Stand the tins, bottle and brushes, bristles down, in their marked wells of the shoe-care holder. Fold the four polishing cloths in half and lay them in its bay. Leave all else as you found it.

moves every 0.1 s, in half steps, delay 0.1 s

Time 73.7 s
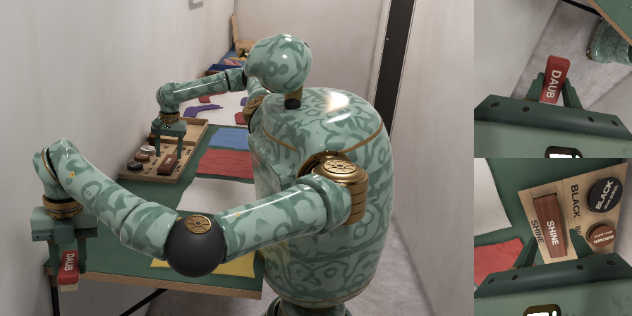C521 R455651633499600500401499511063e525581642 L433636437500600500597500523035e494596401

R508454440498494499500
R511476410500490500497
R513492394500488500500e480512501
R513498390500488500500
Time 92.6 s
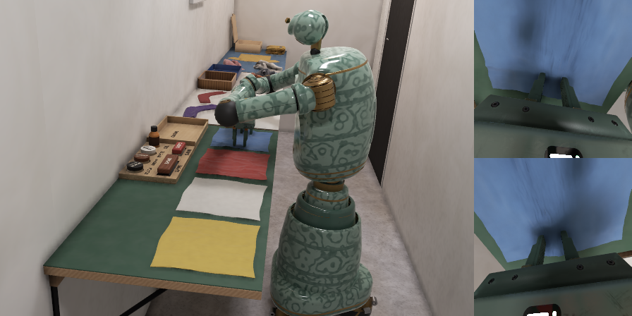C521 R525668752500600499401500517031e550626819 L516667711499600500599501483031e503613639

L503506500
hold
L503504500
R497504500499500502494 L503504500498500499494
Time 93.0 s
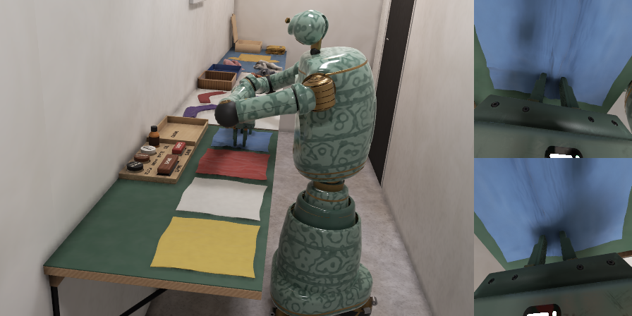C521 R525668752500600500401500517026e550626818 L516667711499600500599501483026e503613639

hold
hold
L502506501
R497504500500500503494 L502506501501500498494
hold
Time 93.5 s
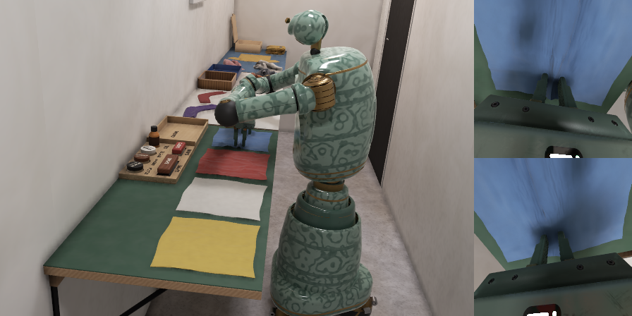C521 R525668752500600499401500517015e550626819 L516667711499600500599501483016e503613639

L503504500
hold
R497504500502500501495 L501504498498500499495
hold
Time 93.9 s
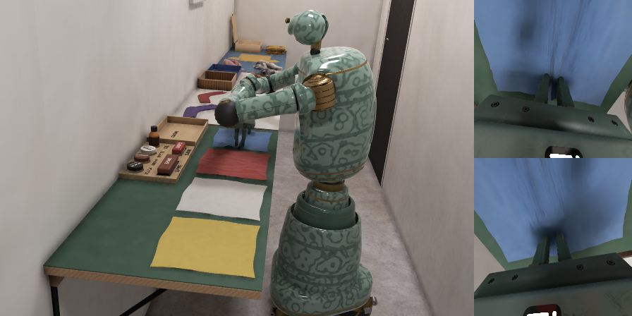C521 R525668752500600500401500517011e550626818 L516667711499600500599501483011e503613639

L500506500
hold
R497502500499500502497 L503504500501500498497
R497504500499500502497
R499504502 L503506500
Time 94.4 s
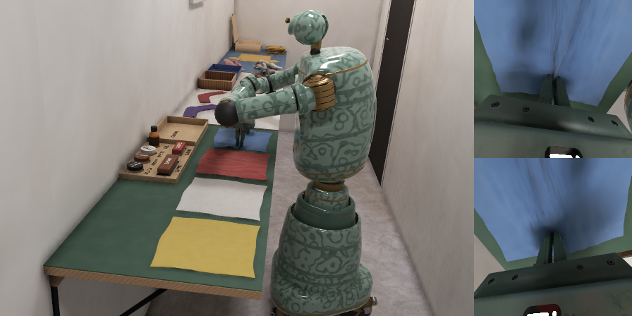C521 R525668752500600500401500517006e550626819 L516667711499600500599501483006e503613639

hold
R499504502500500500495 L503504500498500499495
hold
hold
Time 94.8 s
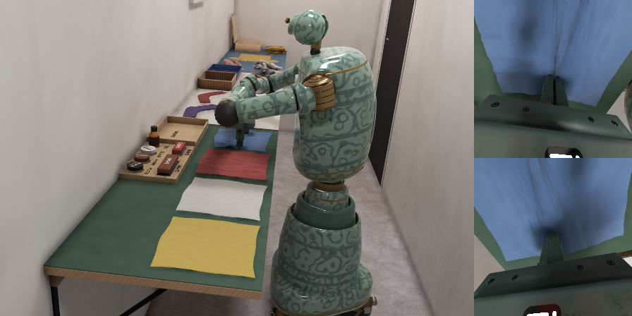C521 R525668752500600500401500516000e550626819 L516667711499600500599501483002e503613639

L501506498
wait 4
R499500502
R499498502
R499494502
R500488500
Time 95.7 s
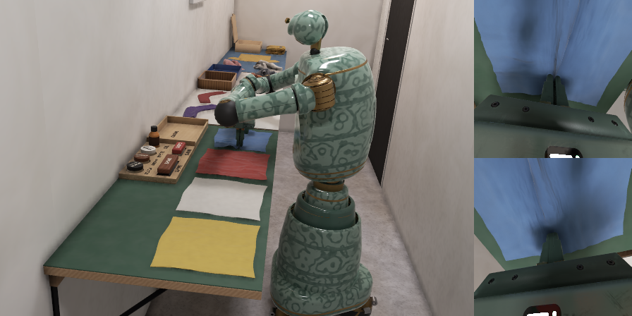C521 R525668753500600500401500517000e550626819 L516667711500600500599500483002e503613639

R501488498
R501492498
R498494499
hold
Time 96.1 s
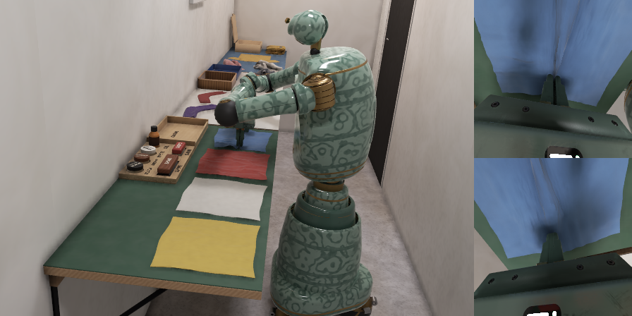C521 R525666752500600500401500516000e549624819 L516667711500600500599500483002e503613639

R500500500
hold
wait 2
R500500497500500500513
R498500496501500498538
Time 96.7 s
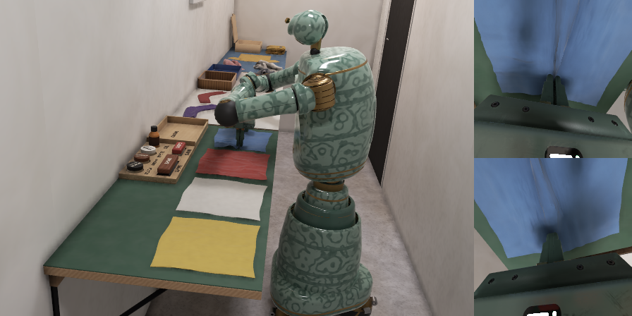C521 R524666752500600500401500517000e549624819 L516667711500600500599500483002e503613639

R496500495
R495500494500500497512
R496500495
R496498495
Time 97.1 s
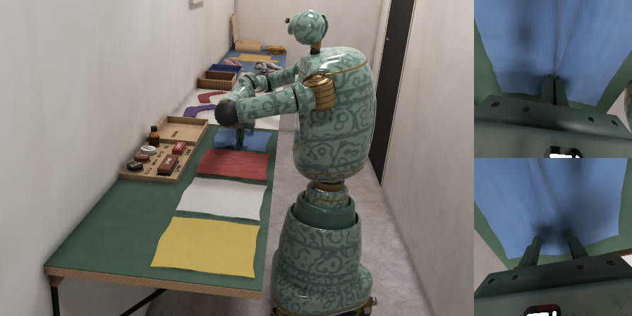C521 R524666751501600500401501517050e548624818 L516667711500600500599500483002e503613639

hold
hold
R500500500
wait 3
R502504501501500498500
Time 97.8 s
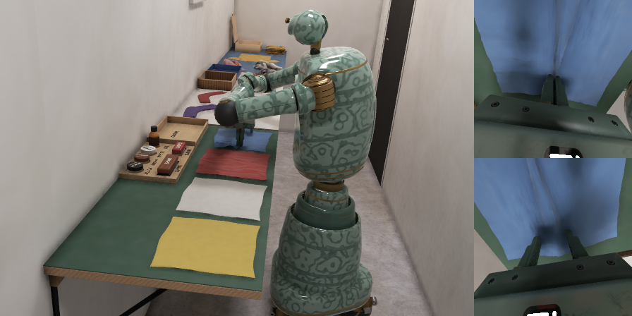C521 R523666751501600500401501517050e547624817 L516667711500600500599500483002e503613639

R502506501
R500508500
R500508500
hold
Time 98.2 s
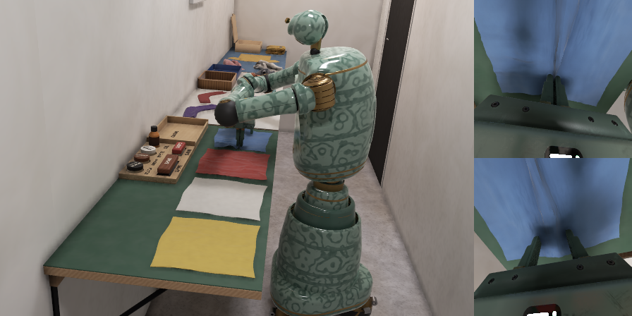C521 R523668751502600500401502517050e548625817 L516667711500600500599500483002e503613639

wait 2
R501500498
R501504498
R500506500
R500506500
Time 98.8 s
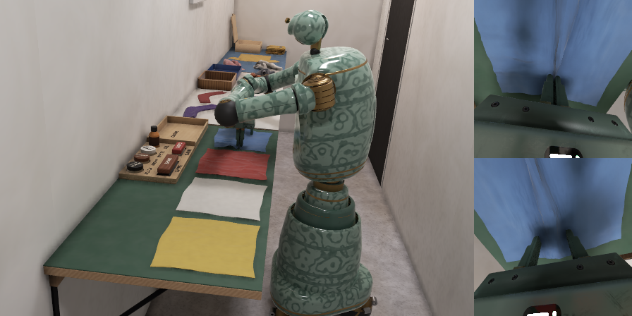C521 R523668751502600500401502517050e548626817 L516667711499600500599501483002e503613639

R500506500
hold
hold
R500504500500500497500
hold
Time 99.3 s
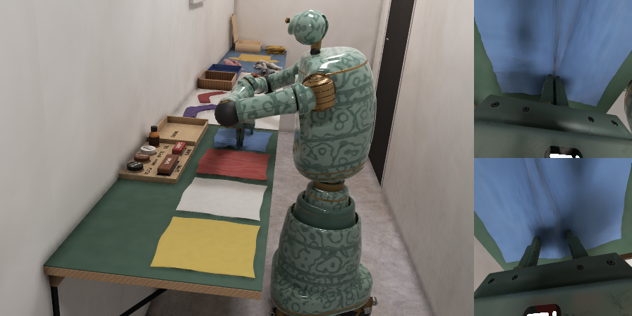C521 R523668751502600500401502517050e548626817 L516667711499600500599501483002e503613639

R500506500
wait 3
R500504500500500500500
hold
hold
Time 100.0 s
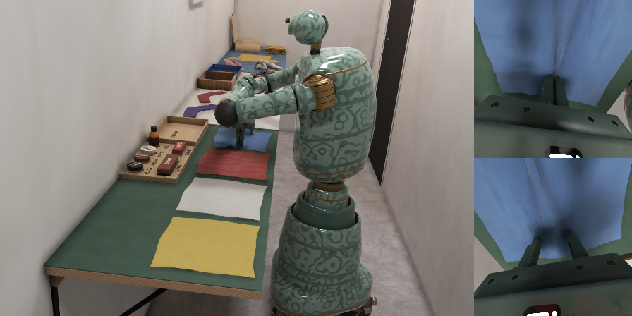C521 R523668751501600500401501517050e548626817 L516667711499600500599501483002e503613639

R500506500
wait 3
R500504500
R500504500500500500500
hold
R500506500
hold
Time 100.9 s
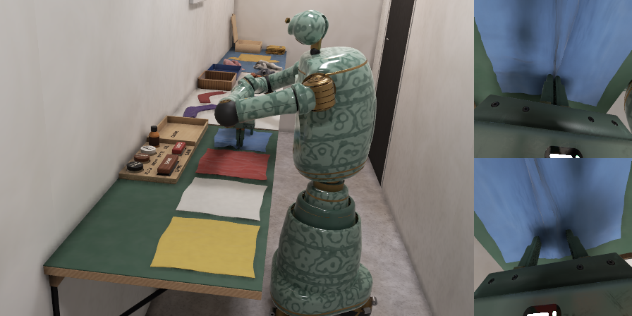C521 R523668751501600500401501517050e548626817 L516667711499600500599501483002e503613639

hold
R500504500
hold
hold
R500504500500500500495
R500506500
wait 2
